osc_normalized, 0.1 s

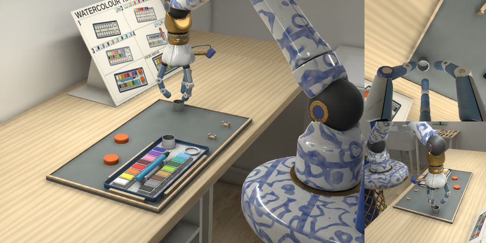R 549 -248 63, -1 0 -100, -1 100 0, 43, tips 0 -30 147, 25 15 147, -26 15 147. Base. Camera -178 1164 716, 41 -81 -42, -89 -45 0

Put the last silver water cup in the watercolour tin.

[0.002, -0.006, -0.001, 0.000, 0.000, 0.000, 0.40, 0.000, 0.000, 0.000, 0.000, 0.000, 0.000, 0.000, 0.000, 0.000, 0.000, 0.000, 0.000]
